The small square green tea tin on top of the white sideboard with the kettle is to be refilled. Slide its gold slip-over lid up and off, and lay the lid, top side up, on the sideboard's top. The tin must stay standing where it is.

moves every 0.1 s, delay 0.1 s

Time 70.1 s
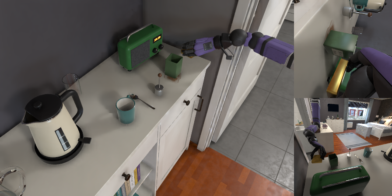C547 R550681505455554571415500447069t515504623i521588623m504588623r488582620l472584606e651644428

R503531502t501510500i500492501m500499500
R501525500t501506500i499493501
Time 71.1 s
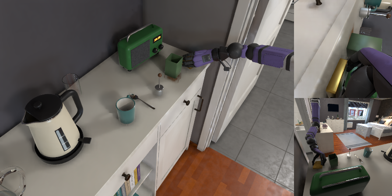C547 R552696505456554572415500448069t515504622i521588623m504589623r488582620l472584606e650643430

Rt501503500i500496500m500499500
Rt500501500i501500500m500501500
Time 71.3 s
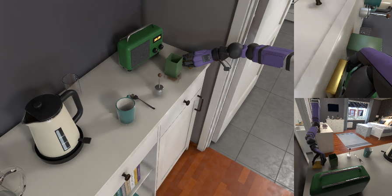C547 R552696505456554572415500448069t515504623i521588623m504588623r488582620l472584606e650643430

Rt500499500i500502500m500503500r500502500l500501500
Rt500497499i500503499m500504500r500503500l500503499
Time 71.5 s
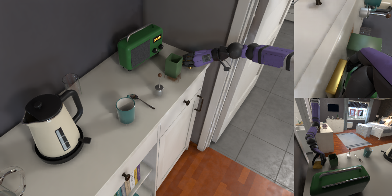C547 R552696505456554572415500448071t515503623i521589623m504589623r488582620l472584606e650643430

Rt500496499i500504499m500505500r500505500l500504499
Rt500495499i500507498m500505500r500510500l500506498
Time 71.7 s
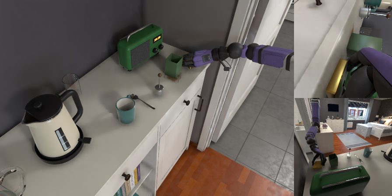C547 R552697505456554572415500448074t515502622i521591622m504591623r488584620l472586605e650643430

R499500500t500498500i500505499r500511500l500506498
Ri500502499l500506498
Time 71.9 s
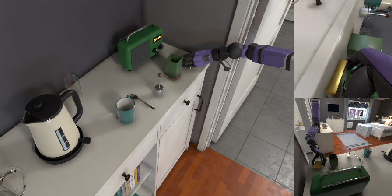C547 R552697505456554572415500448081t515499622i521595622m504594623r488590620l472589604e650643430

R500497499t500498500i500502499m500504500r500507500l500507497
R502492498m500503500
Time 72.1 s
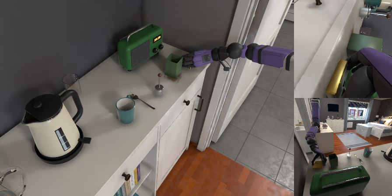C547 R551697505456554572415500448082t515499622i521596621m504595623r488595620l472592603e650643430

R503485496t500496500i500504499m500504500r500505500l500505498
R504479493
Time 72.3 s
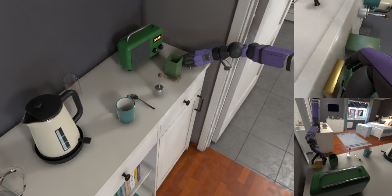C547 R552694505456554572415500448086t515497622i521597621m504598623r488599620l472596601e650643429

R507474488t500497500i500503500m500503500r500503500l500503499
R510471483
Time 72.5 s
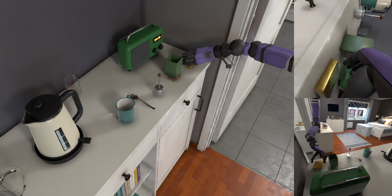C547 R553690503456554572415500448090t515495622i521600620m504600623r488601620l472598600e652644427

R512471481t500497500i500502499m500504500r500503500l500502499
R511475481m500503500
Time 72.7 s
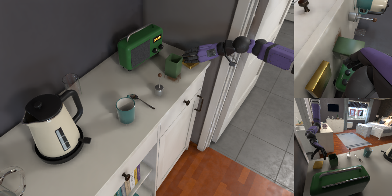C547 R555684499456554572415500448092t515494622i521601620m504601623r488602620l472599600e655646423

R510480484t500497500i500503499m500504500r500503500l500502499
R507486488m500502500
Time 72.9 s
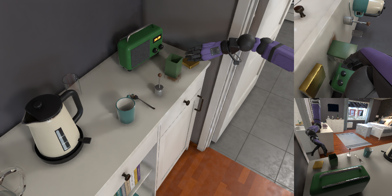C547 R557679496456554572415500448093t515492622i521602620m504603623r487604620l472600599e657648419

R505492493
R502497497
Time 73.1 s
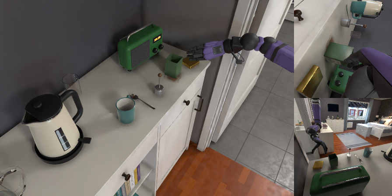C547 R559676493456554572415500448093t514490622i521604619m504605623r487606620l472601599e659649417

hold
hold
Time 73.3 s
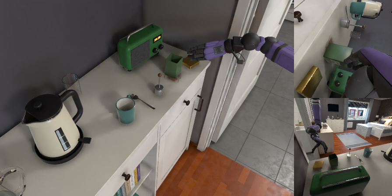C547 R559676493456554572415500448093t514490622i521604619m504605623r487606620l472601599e660649416

hold
hold
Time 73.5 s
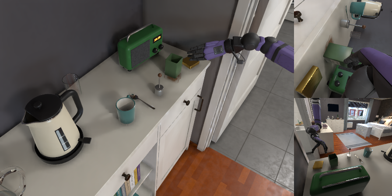C547 R559676493456554572415500448093t514490622i521604619m504605623r487606620l472601599e660649416

hold
hold
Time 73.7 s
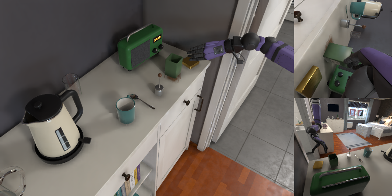C547 R559676493456554572415500448093t514490622i521604619m504605623r487606620l472601599e660649416

hold
hold
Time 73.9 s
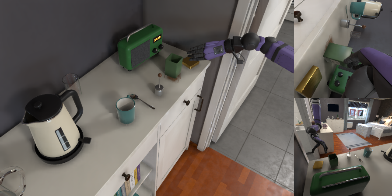C547 R559676493456554572415500448093t514490622i521604619m504605623r487606620l472601599e660649416

hold
hold
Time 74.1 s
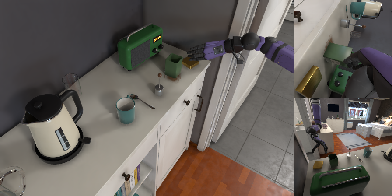C547 R559676493456554572415500448093t514490622i521604619m504605623r487606620l472601599e660649416

hold
hold
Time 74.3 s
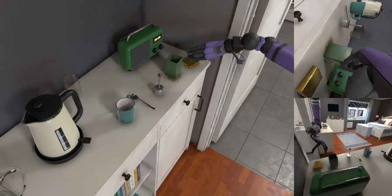C547 R559676493456554572415500448093t514490622i521604619m504605623r487606620l472601599e660649416

hold
hold
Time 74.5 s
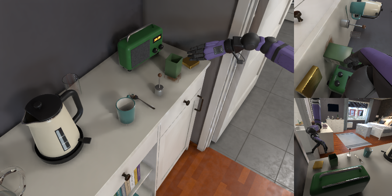C547 R559676493456554572415500448093t514490622i521604619m504605623r487606620l472601599e660649416

done
